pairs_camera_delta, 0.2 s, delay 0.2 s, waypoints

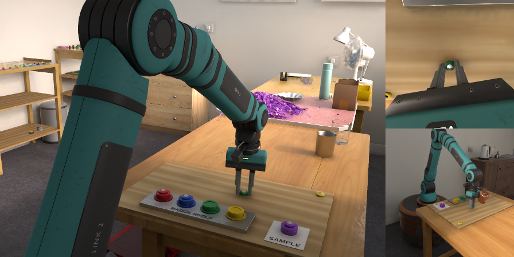R 149 178 1100, -3 96 29, -97 -9 21, 24. Camera 508, 3 -96 -29

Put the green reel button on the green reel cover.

position x=-18 y=-34 z=-32 rotation rx=-0.2 ry=+0.0 rz=+0.0 grip=-5
